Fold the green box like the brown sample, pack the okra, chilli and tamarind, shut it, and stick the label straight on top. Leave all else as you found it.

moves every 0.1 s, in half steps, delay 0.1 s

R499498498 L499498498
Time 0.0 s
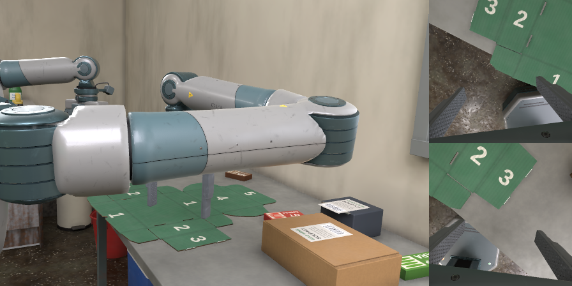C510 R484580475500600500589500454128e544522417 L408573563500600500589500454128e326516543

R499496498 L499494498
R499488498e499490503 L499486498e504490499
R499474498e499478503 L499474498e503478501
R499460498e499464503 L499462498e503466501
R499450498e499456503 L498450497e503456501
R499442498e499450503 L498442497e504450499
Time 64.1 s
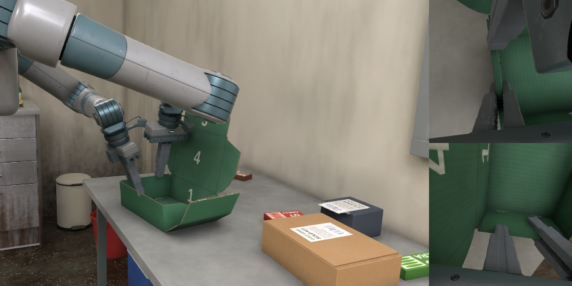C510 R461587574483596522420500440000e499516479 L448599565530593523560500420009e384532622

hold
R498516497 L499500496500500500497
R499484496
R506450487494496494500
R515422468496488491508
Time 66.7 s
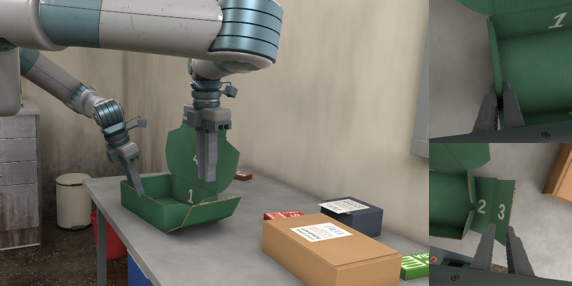C510 R499567497504600503560500420019e510486413 L448599564530593522560500420009e385532622

hold
hold
R503512508500500500532
R508530516500500500540
R514566522500500500540
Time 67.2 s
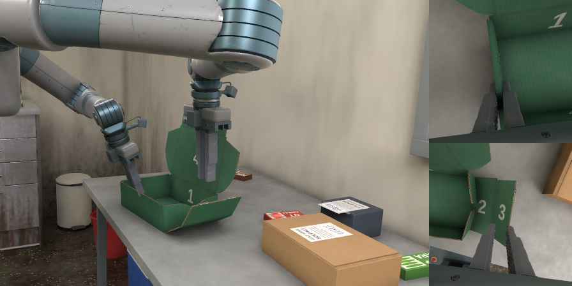C510 R499568498504600503560500420049e511487414 L448599564530593522560500420009e385532622

R514596522500500500526
R510608515
R503598508 L498500501
R498578504
R493558504
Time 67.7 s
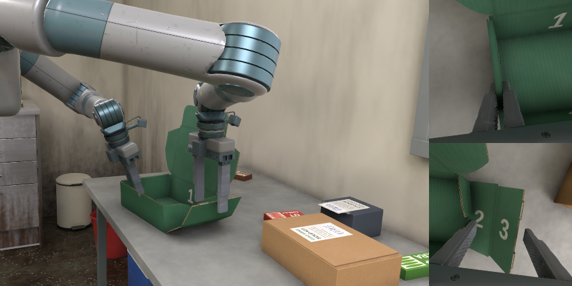C510 R502589502504600503560500420085e510499419 L448599564530593522560500420009e385532622

R486536512
R483516521e503510529
R477504527
R477498530
R480498523
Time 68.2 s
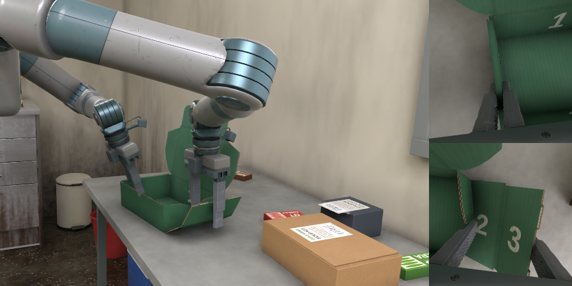C510 R499596506504600503560500420085e511502425 L448599564530593522560500420009e385532622

R485498517500498500491
R487498516
R483496518500500500479
R481486522
R481476522500500500491
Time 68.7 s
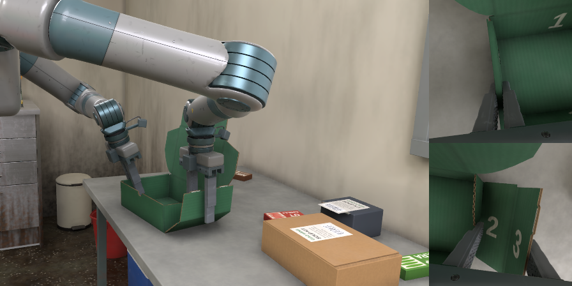C510 R496596510504600503560500420056e511503430 L448599564530593523560500420009e385532622

R477466527
R472464533500500500504
R470468537
R471478536502500499505
R473486532
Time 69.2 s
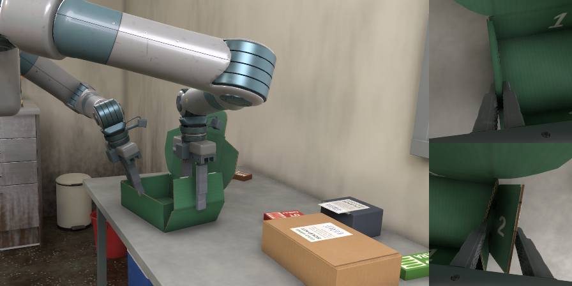C510 R490589517504600503560500420055e512501438 L448599565530593523561500420009e385532622

R476490528
R481494525
R485498517
R491498511
hold
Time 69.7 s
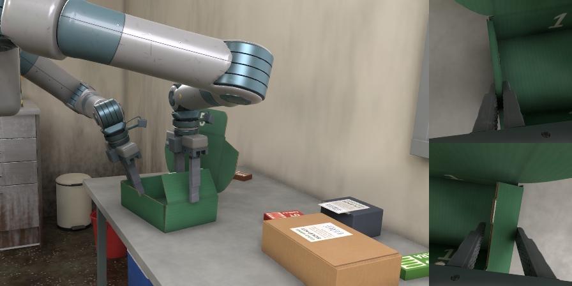C510 R486588523505600503560500420055e512502443 L448599565530593523561500420009e385532622

hold
R499496498
R505488489
R513478479
R523462466
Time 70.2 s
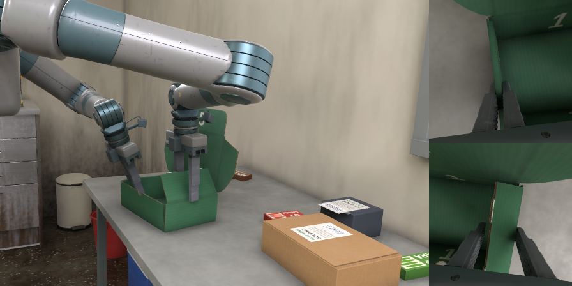C510 R487586522505600503560500420055e512500441 L448599565530593522561500420009e385532622

R529448457
R530436456
R529432457498500501481e504450449
R530432441
R533438423498500501483
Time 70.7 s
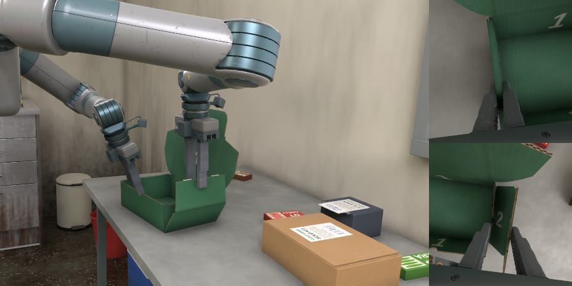C510 R494573511504600503560500420036e513491428 L448599565530593523561500420009e385532622

R530458415
R522478425500500500500
R511494452
hold
hold
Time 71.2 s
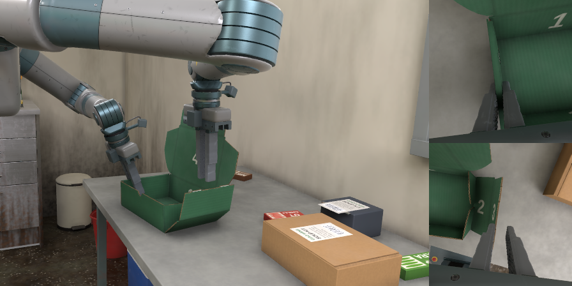C510 R499567497504600504560500420021e510487412 L448599564530593523561500420009e385532622

hold
R510504486
R522514468
R530534456502500499500
R532554454502500496500
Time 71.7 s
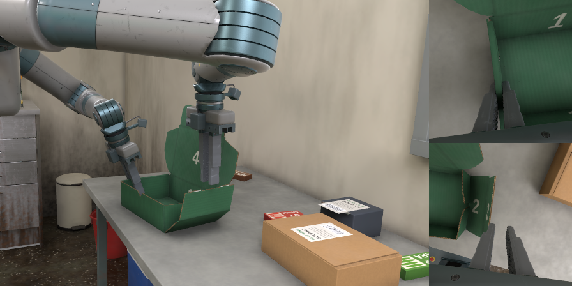C510 R503570493504600503560500420021e509488407 L448599564530593523561500420009e385532622

R521572467504500495500
R509584484504500492500e492534488
R495580503
R485566520
R473546535
